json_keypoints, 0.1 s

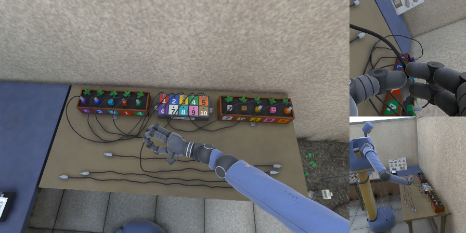R 660 -141 169, 28 94 -17, 44 3 90, 0, tips 0 -13 158, 15 6 158, -15 13 160. Base. Camera 423 -278 927, 40 2 -91, 2 -100 -1
{"arm": {"points": [625.9, -254.1, 189.3, 655.2, -141.0, 160.0, 664.1, -140.5, 177.9], "thumb": [0.0, -13.0, 158.5], "index": [15.2, 6.3, 158.1], "middle": [-15.2, 12.8, 159.8]}, "base": [0.0, 0.0, 0.000]}

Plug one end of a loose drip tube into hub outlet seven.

{"arm": {"points": [624.5, -269.8, 177.7, 675.8, -162.3, 160.2, 687.2, -167.0, 175.9], "thumb": [0.0, 0.9, 149.4], "index": [15.2, -0.7, 153.8], "middle": [-15.2, -1.2, 152.7]}, "base": [0.0, 0.1, 0.000]}
